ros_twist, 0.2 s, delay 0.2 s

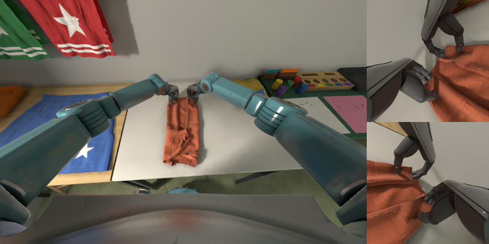R 648 -55 800, 0 0 -100, 88 48 0, 34, tips 15 23 124, 21 71 125, 5 72 125. L 643 58 800, 0 0 -100, -93 37 0, 34, tips 15 -22 124, 21 -72 126, 4 -71 125. Base. Head 0 57. Camera 139 0 1346, 54 0 -84, 0 -100 0

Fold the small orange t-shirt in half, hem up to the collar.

right_twist: {linear: {x: 0.000, y: 0.000, z: -0.006}, angular: {x: 0.00, y: 0.00, z: 0.00}}
right_gripper: {position: 0.035}
right_thumb: {thumb_x: 0.000, thumb_y: 0.000, thumb_z: 0.000}
right_index: {index_x: 0.000, index_y: 0.000, index_z: 0.000}
right_middle: {middle_x: 0.000, middle_y: 0.000, middle_z: 0.000}
left_twist: {linear: {x: 0.000, y: 0.000, z: -0.009}, angular: {x: 0.00, y: 0.00, z: 0.00}}
left_gripper: {position: 0.035}
left_thumb: {thumb_x: 0.000, thumb_y: 0.000, thumb_z: 0.000}
left_index: {index_x: 0.000, index_y: 0.000, index_z: 0.000}
left_middle: {middle_x: 0.000, middle_y: 0.000, middle_z: 0.000}
cmd_vel: {linear: {x: 0.000, y: 0.000}, angular: {z: 0.00}}
head: {pan: 0.00, tilt: 0.00}
